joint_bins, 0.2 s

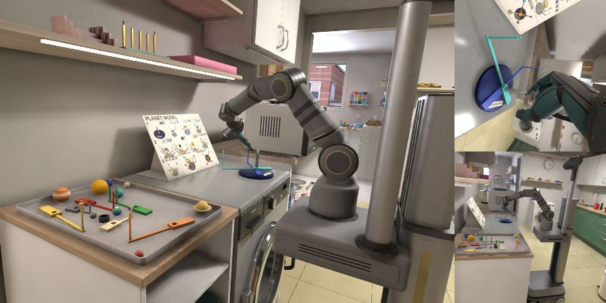R joints -8 32 -31 88 -43 57 41, 464 -277 153, -54 -41 -74, 62 -79 -1, 25, tips 12 14 104, 13 65 105, 5 37 62. Torso joints 526. Base. Camera -25 832 348, 46 -87 -18, -88 -48 5

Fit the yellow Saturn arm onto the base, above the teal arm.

128 128 128 128 128 128 128 78 128 128 128 128 128 128 128 128 128 128 130 167 128
